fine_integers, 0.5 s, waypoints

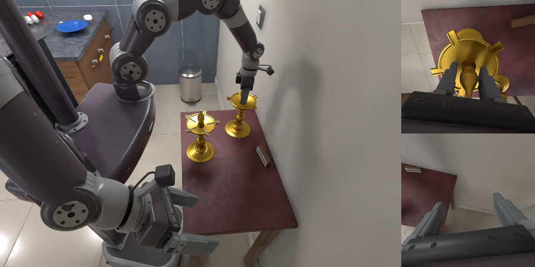R 366 -216 380, 74 24 -63, 51 -81 28, 94. L 442 419 204, 0 0 -100, 4 -100 0, 42. Base. Camera 394 -364 795, -12 66 -74, 98 19 1
36607,-21569,38019,26524,9491,13390,9400,44249,41867,20354,31373,639,50,4156,0,0,0

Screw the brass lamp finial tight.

36619,-21597,38010,26530,9487,13396,9400,44249,41844,20419,31371,600,36,0,-12,7,0
